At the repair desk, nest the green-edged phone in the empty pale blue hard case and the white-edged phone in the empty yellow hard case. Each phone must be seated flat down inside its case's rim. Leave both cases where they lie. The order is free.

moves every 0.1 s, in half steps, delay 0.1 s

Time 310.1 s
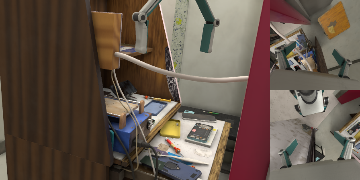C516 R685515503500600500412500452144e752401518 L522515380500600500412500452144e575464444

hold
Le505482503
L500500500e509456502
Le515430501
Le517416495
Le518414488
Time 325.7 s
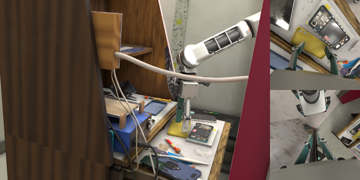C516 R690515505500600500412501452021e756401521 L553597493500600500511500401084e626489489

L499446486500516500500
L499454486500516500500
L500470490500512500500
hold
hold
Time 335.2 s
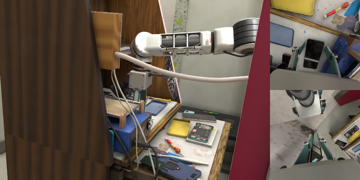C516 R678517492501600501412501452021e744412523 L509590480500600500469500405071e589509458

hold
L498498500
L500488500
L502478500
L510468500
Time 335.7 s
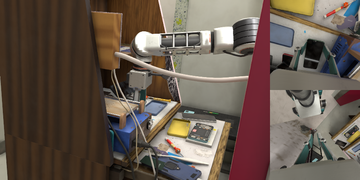C516 R678517492501600501412501452021e744412523 L509589480500600500469500405071e589509458

L518464499
L520468498
L516474497
L510484498
hold
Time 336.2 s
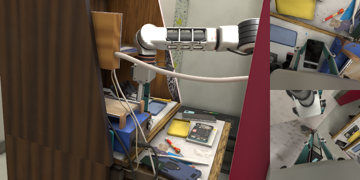C516 R678517492501600501412501452021e744412523 L512583480500600500469500405071e595509465

hold
hold
L511496502500508502500
L521494504500518502500
L525492505498530500500
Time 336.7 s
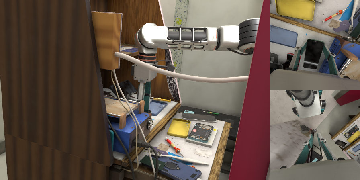C516 R678517492501600501412501452021e744412523 L514582480500600500465500406071e597509467

L522492506496536501500
L515494503494542501500
L509496504494544501500
L505496505494546501500
L503494506494544501500
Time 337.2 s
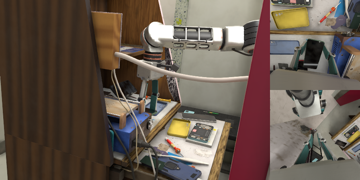C516 R678517492501600501412501452021e744412523 L517581481499600497438497421071e601509471

L502494508494544501500
L500494508494544501500
L498496511494546501500
L498496511494546501500
L498496513494546501500
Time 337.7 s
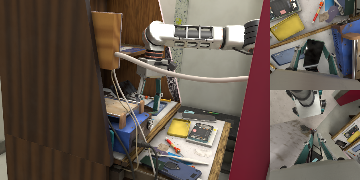C516 R678517492501600501412501452021e744412523 L517580483497600493416493447071e602509472

L498494513494544501500
L497494515494544501500
L497494517494546501500
L495494517494546501500
L495494517494546501500
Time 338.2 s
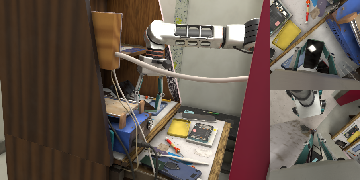C516 R678517492501600501412501452021e744412523 L517579486493599489403491479071e603508473

L496494519494544501500
L496496521494544501500
L496494523494544501500
L494494523496546501500
L495494525496546501500
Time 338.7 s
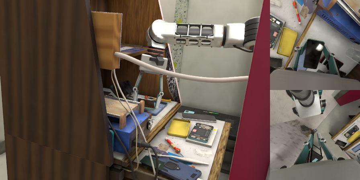C516 R678517492501600501412501452021e744412523 L516578491489599488401491513071e603507473

L494496523496544501500
L496498521496538501500
L497500517496530501500
L498508513498520500500
L500516508
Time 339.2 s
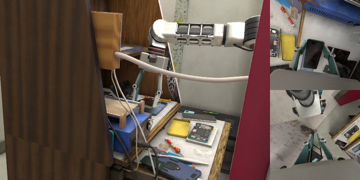C516 R678517492501600501412501452021e744412523 L515578495485598488408491539071e603506474

L501516504500504500500
hold
hold
hold
L504506499
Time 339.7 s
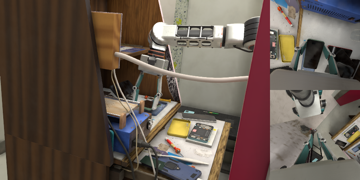C516 R678517492501600501412501452021e744412523 L515580496485598488409491541071e603507473

L507514497
L509514496
L509508496
L507502497
L507500497498500500500
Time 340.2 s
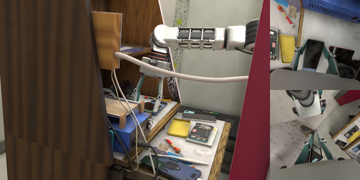C516 R678517492501600501412501452021e744412523 L516583495485598488409491541071e605509474

L509498496
L511498496
hold
L506498499500500498500
L502500500499500496500
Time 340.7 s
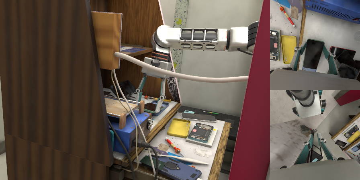C516 R678517492501600501412501452021e744412523 L518583494485598487409491541071e607510475

L500500500498500492500
L500502500498500492500
L500502500498498490500
L500502500498498492500
L500502500497498493500
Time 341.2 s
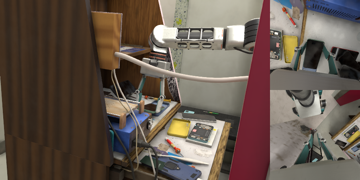C516 R678517492501600501412501452021e744412523 L518583494491598485408497540071e602507472

hold
L500500498499500496500
L500498500
hold
hold
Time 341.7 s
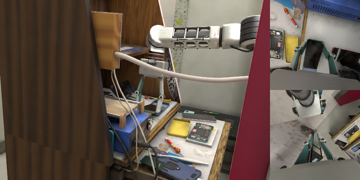C516 R678517492501600501412501452021e744412523 L518583494493598484408500540071e598506470

L501500506502500500500
L504502511504500499500
L511504524506500497500
L517506535507500497500
L521506545507500497500
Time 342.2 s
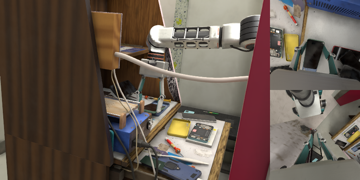C516 R678517492501600501412501452021e744412523 L520584498494599486408500540071e598506470

L522506549508500498500
L520504549506500499500
L518504543506500497500
L512502532
L508502521
